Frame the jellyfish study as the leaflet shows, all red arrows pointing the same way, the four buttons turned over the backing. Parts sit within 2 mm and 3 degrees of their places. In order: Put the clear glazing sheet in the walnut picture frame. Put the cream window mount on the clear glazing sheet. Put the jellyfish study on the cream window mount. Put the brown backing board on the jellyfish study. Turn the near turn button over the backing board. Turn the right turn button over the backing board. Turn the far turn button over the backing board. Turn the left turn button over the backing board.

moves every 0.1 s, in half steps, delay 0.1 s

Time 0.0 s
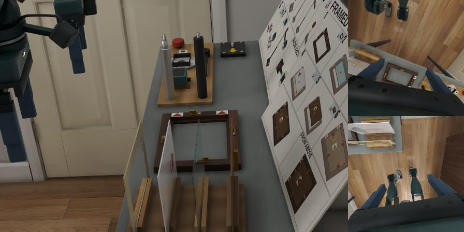C528 R439594420500600500511500401110e441550346 L445600503500600500489500599110e397550560

hold
B502497500
B506491500
B510482500
B514475500
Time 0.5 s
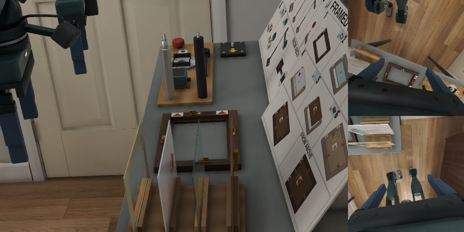C528 R440593418500600500511500401110e442550344 L447600501500600500489500599110e398550559

B517471500
B517472500
B515476501
B511482501
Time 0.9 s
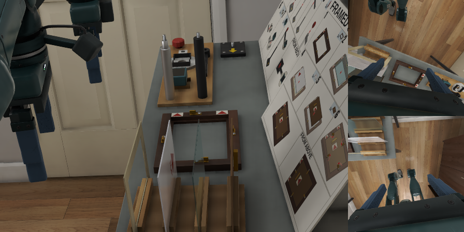C528 R450594406499600501511501401110e452550332 L456600489500600500489500599110e407550546

hold
hold
hold
hold
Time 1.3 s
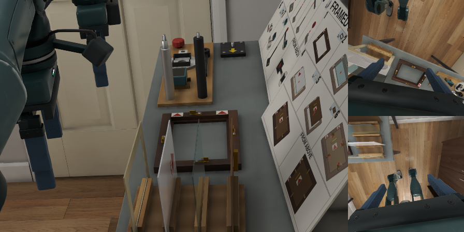C528 R451594404500600501511501401110e453550330 L457600487500600500489500599110e409550544

hold
hold
hold
L503500499500492500460
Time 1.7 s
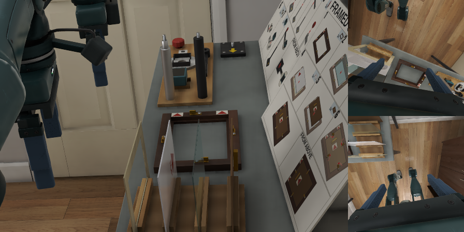C528 R451594404500600500511501401110e453550330 L457600488500600500489500599110e408550544

L507500495500482500460
L511502490500464500460
L515502487500446500460
L522502482500428500460
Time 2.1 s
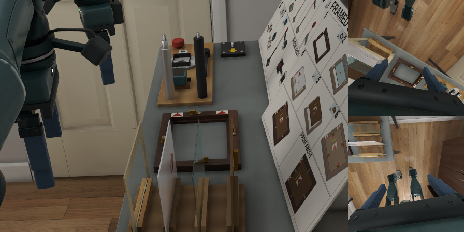C528 R451594404500600500511501401110e453550330 L459601486500600500470500595087e410549543

L528504478500412500460
L533506474500398500460e534490474
L533508474500392500461e533486474
L534508474500390500500
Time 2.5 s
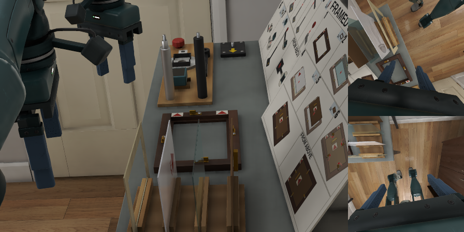C528 R451594404500600500511500401110e453549330 L466602480499600500412499548046e418548537

L535510473500390500500
L534510472501392498500
L533510474501390498500
L534510474501390498500
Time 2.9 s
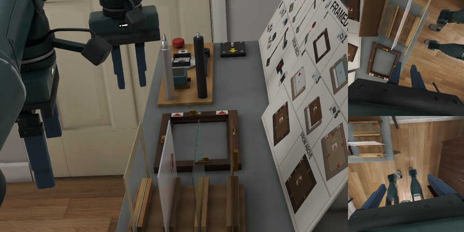C528 R451594404500600500511500401110e453550330 L472604475499600501402500480025e423547533

L535512473498390499500e528496469
L534514472498390499500e525492470
L533512474500390500500
L534512472500392500500
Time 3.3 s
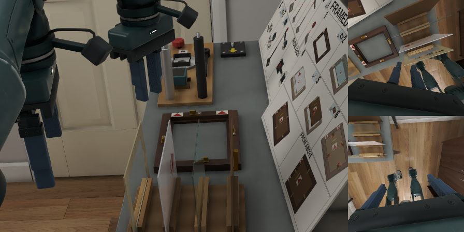C528 R451593404500600500511500401110e453550330 L480606470499600500447499415025e429547526

L535514473500390500500
L535516473501390498500
L534516472501390498500
L533516474500390500500
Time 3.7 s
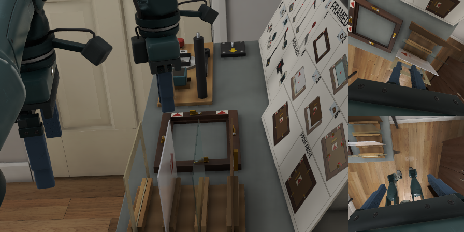C528 R451594404500600500511500401110e453549330 L488610463500600500533500406025e436548517

L533516474500390500500
L533516474500394500500
L532514475500402500500
L526512479500418500500e513498468
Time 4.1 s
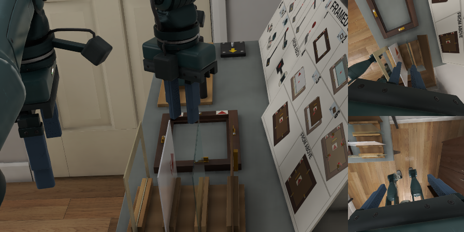C528 R451594404500600500511500401110e453549330 L494613458499600500586501448025e440549511

L519510484500436500500
L513506491501456498500
L508504493501474498500
L504502495500488500500
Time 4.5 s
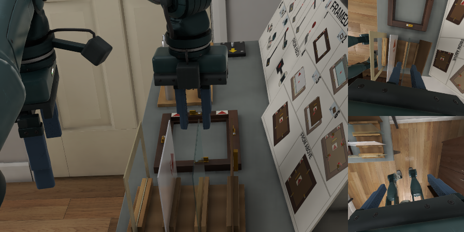C528 R451594404500600500511500401110e453550330 L498615455500600500599500488025e442549505

hold
hold
hold
L499512502
L499524502
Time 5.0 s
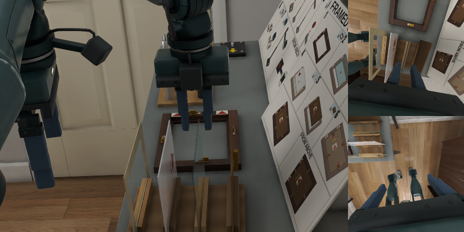C528 R451594404500600500511501401110e453550330 L498615455500600500600500491025e443549504

L500532500
L500534500501500498500
L500534500
L500530500
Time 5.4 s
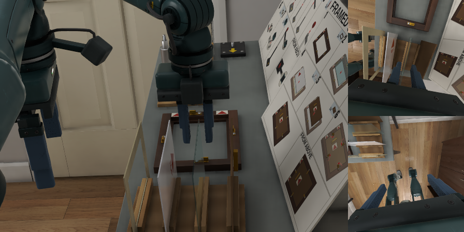C528 R451594404500600500511501401110e453550330 L498622455500600500600500491025e443552504

L500516500
hold
L500500500
L500500500500500500475
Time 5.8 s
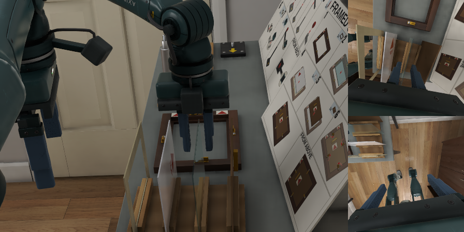C528 R451594404500600500511501401110e453550330 L498625455500600500600500491025e443554504

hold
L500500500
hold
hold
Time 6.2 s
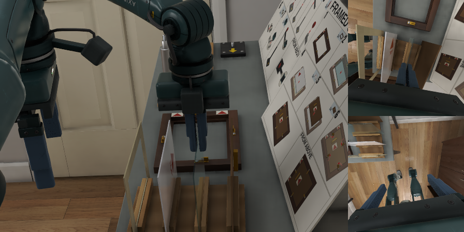C528 R451594404500600500511501401110e453550330 L498625455500600500600500491002e443554504

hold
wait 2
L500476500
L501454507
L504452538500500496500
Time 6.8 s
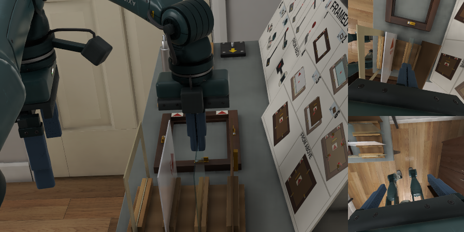C528 R451594404500600500511501401110e453550330 L498623455500600500600500491001e443553504

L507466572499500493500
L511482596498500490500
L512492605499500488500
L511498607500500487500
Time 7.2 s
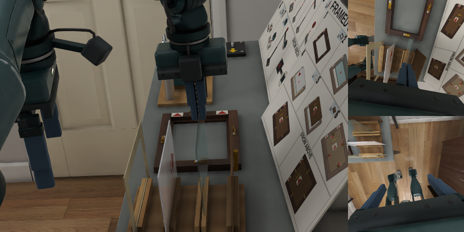C528 R451594404500600501511501401110e453550330 L499616468505600500599495491002e438549514

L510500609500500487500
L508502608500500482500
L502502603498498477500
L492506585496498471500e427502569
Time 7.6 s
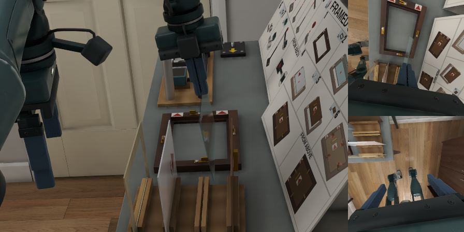C528 R451594404500600501511501401110e453550330 L501616491516599499598484491001e428550528

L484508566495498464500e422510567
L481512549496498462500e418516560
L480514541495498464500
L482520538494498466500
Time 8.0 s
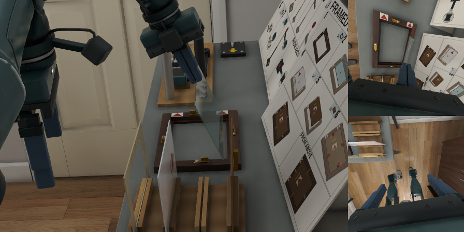C528 R451594404500600501511501401110e453549330 L499617506540592497592460493001e412553542

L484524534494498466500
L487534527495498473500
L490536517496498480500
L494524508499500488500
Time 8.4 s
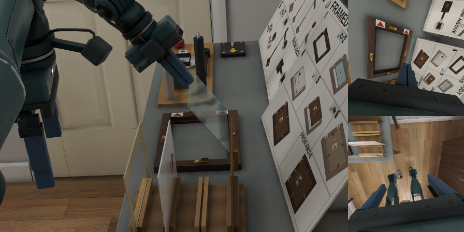C528 R451594404500600501511501401110e453549330 L495622513560580494580440496001e398558549

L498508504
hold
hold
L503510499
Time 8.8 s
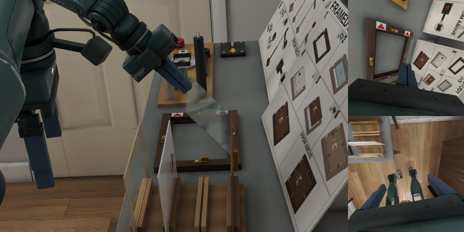C528 R451594404500600500511501401110e453549330 L494626514564577494577436497001e396560550

L505520498497498501500
L505522498
L503520499
L502514501
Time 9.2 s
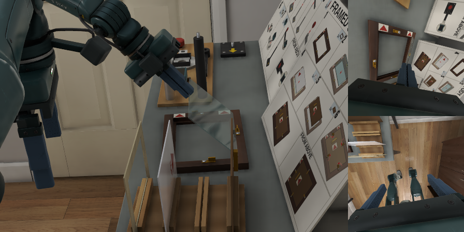C528 R451594404500600501511501401110e453549330 L495629514564577494577436498001e397561549

L501506503
L500504504499500502500
L502506505501500503500
L501512503504500502500
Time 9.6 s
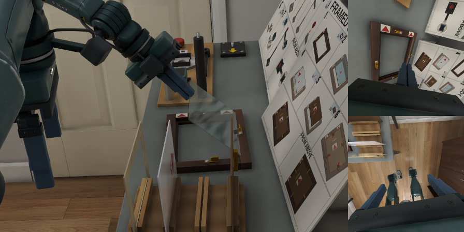C528 R451594404500600501511501401110e453549330 L495629515564577493577436497001e397561549

L502516496506500501500
L504514495506498501500
L508506497504498502524
hold
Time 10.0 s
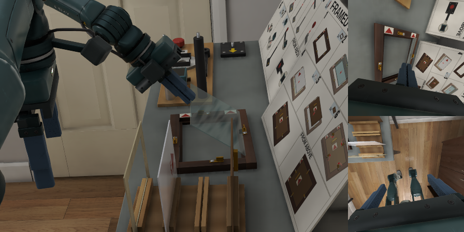C528 R451594404500600500511501401110e453549330 L496631514564577496577436496002e399562549

hold
hold
hold
hold
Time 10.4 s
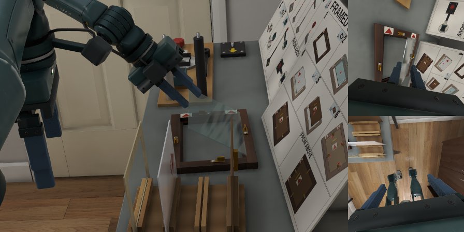C528 R451594404500600500511501401110e453549330 L496632514563577497577436496025e400562548

L498500499
L491498500
L482500500501500503500e491488505
L472514502501500507500e495492502
L468532502501500512500e495502502
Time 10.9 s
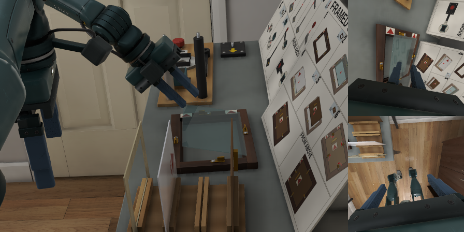C528 R451594404500600500511501401110e453549330 L495632514563578497577437496025e399561549

L467550504501500516500
L472556502501500516500
L478554500501500516500
L484546501500500513500
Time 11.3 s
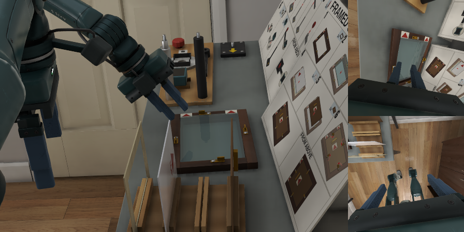C528 R451594404500600500511501401110e453549330 L488640515555584497583445495025e399562549

L488526501
L489508499
L487500500
L487498500
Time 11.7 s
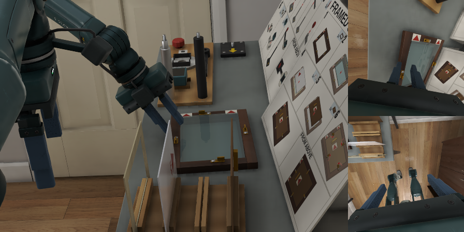C528 R451594404500600500511501401110e453549330 L485647515550587498586450495025e400564548

L491498500
hold
hold
hold
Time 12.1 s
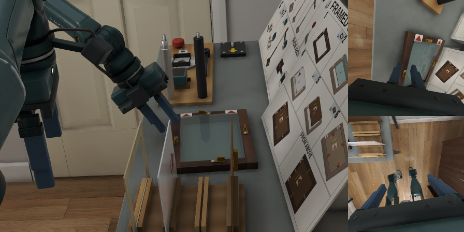C528 R451594404500600500511501401110e453549330 L483646515550587498586450495025e398564549

L515490496501498507475
L532482489502498514500
L558484481501496521500e577484464
L573494477500494527500
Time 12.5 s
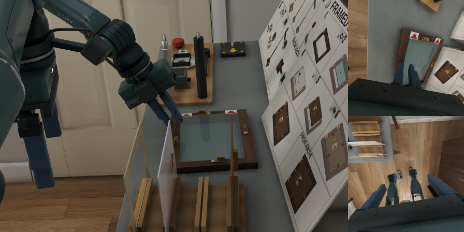C528 R451594404500600500511500401110e453549330 L488644513544590499590456496009e402563547

L580502476500494527500
L571508476500496522500
L548516483502498514500
L524522492501498507500
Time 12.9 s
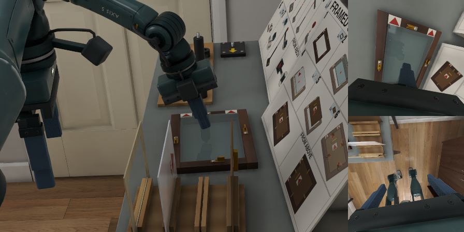C528 R451594404500600500511500401110e453549330 L503645509527596500596473499000e422563535

L507526499
L502526501500500500500
L500518500
hold
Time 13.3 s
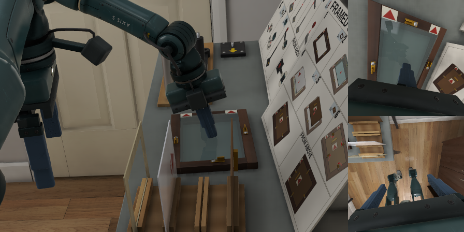C528 R451594404500600500511501401110e453549330 L505650508525597501597475499000e427566530

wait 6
L501502498
hold
L500502496
L500502496
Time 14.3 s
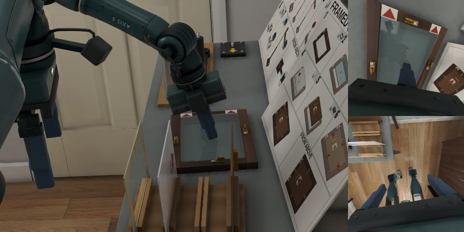C528 R451594404500600500511501401110e453549330 L505651508525597501597475500000e427566530

L501502494
hold
hold
hold
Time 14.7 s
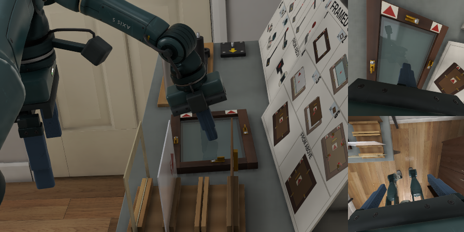C528 R451594404500600500511501401110e453549330 L505651507525597501597475499000e427567529

hold
L493480492501500503525
L484456481500502504500
L475430473501504507500
L469414467499504511500
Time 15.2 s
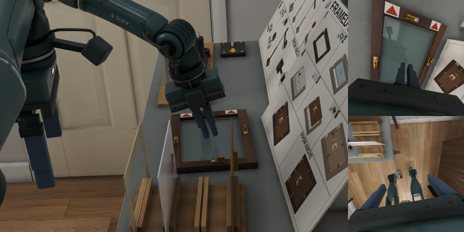C528 R451594404500600500511501401110e453549330 L504647505524597501597476499012e426564530

L466406464501502512500
L465406461501502512500
L463410456500504513500
L460416450500504513500
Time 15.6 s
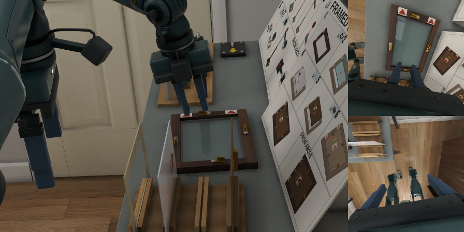C528 R451594404500600500511501401110e453549330 L497628498517599501599483497025e424555533

L454438434500504513500
L448462419499504511500e513470482
L446484410499504511500
L445500407500502509500
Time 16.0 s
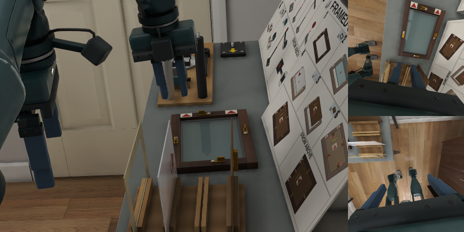C528 R451594404499600500511500401110e453550330 L487614484509600500599491494025e425548531

L447510406500502509500
L449512411500502509500
L456508426499502506500
L467506444500502504500
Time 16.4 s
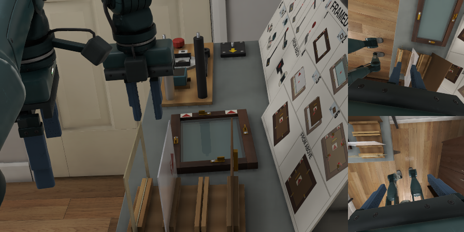C528 R451594404500600500511500401110e453550330 L476615465502600501600498492025e431547524

L483504470
L495502491499500502500
L500500500
hold
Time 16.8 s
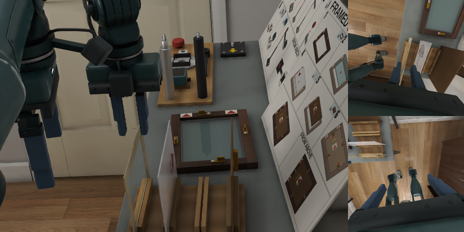C528 R451594404500600500511501401110e453550330 L472616457500600501600500491025e434547520

L500502500
L502516501
L502532501
L503540499
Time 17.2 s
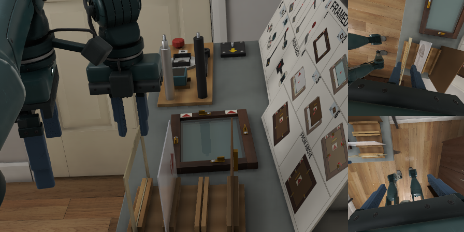C528 R451594404500600500511501401110e453550330 L472617457500600501600500491025e434547520

L501538498499500502500
L500524500
hold
hold
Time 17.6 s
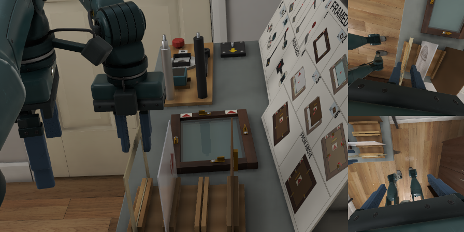C528 R451594404500600500511501401110e453550330 L472624457499600500600501491025e435551519

L500498500500500500475
hold
L500500500
hold
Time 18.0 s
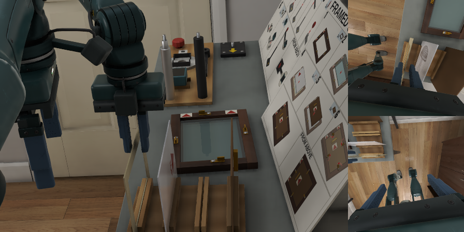C528 R451594404500600500511501401110e453550330 L472624457499600500600501491014e435551519

hold
hold
hold
hold
L500480500
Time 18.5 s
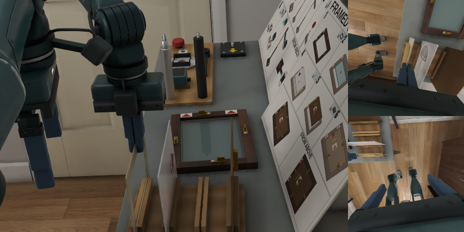C528 R451594404500600500511501401110e453550330 L472624457499600500600501491001e435551519

L500458504
L503454530500500496500
L506464563499500493500e463480544
L509478588498500490500e450488558
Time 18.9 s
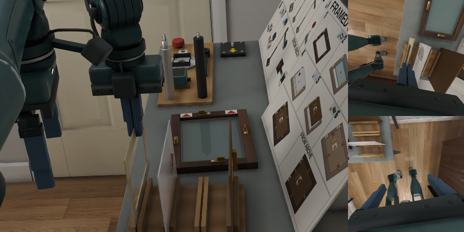C528 R451594404500600501511501401110e453550330 L472617461501600500600499491001e433548522

L511492598498500490500e441496563
L512500601501500489500
L512500601501500489500
L513498602499500488500
